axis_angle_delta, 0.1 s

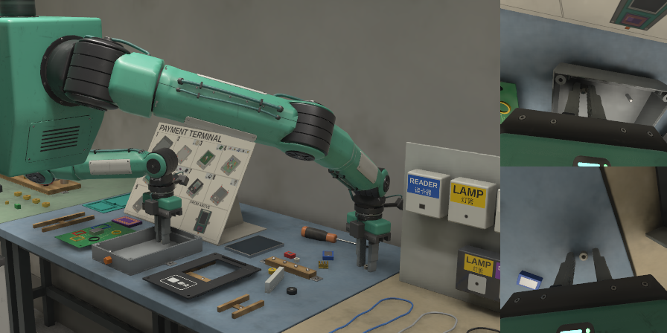R 678 -447 12, 0 1 -100, -26 -97 -1, 30. L 446 48 16, 0 1 -100, 0 -100 -1, 13. Base. Camera -654 -1344 638, 70 68 -23, 70 -72 0

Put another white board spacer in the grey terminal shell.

right position: 0.0 0.0 0.0; rotation: 0.60 -0.71 0.38 0.1; gripper: 0.0
left position: 0.0 0.0 -0.1; rotation: 0.12 -0.99 0.00 0.4; gripper: 2.8
base: 0.0 0.0 0.0
